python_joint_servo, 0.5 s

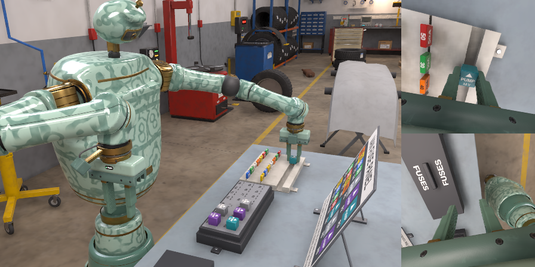R joints 111 84 -97 124 -124 117 -93, 355 -383 222, -1 0 -100, -100 -7 1, 40. L joints 76 53 -83 61 110 -91 -54, 540 462 42, 1 1 -100, 100 1 1, 27. Torso joints 358. Base. Camera 819 -911 618, -43 84 -32, 90 45 -3
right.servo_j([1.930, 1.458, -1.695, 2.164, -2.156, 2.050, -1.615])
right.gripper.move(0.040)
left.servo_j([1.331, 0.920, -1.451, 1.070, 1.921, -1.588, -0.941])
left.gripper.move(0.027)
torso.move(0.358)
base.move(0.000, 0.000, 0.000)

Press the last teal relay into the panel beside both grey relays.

left.servo_j([1.436, 0.981, -1.435, 1.246, 1.996, -1.760, -0.853])
left.gripper.move(0.000)
